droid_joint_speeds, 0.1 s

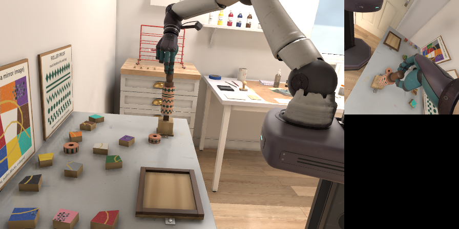R joints 39 48 10 57 20 100 -132, 525 -227 264, 1 0 -100, -18 98 0, 24, tips 15 26 124, 24 66 126, 7 65 125, -10 40 66, -21 39 60. Torso joints 714. Base. Camera 191 792 453, 27 -91 -33, -94 -32 9

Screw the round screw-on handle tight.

[0.00, 0.00, 0.00, 0.00, 0.00, 0.00, 0.00, 0.92, 0.010, 0.072, -0.009, -0.009, -0.035, -0.008, -0.010, -0.031, -0.010, 0.000, 0.000, -0.022, -0.007, 0.009, -0.014, 0.000, 0.000, 0.000, 0.00]
